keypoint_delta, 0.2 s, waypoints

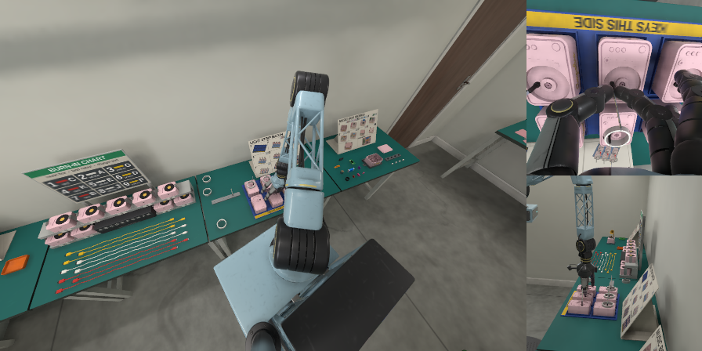R 94 1044 650, -10 99 -4, -92 -11 -37, 0, tips 0 -13 175, 30 95 176, 0 9 178, -30 95 176. Camera 1935, 0 80 60, 100 0 0

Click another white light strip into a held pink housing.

R500499500t500498500i500501500m500501500r500500500
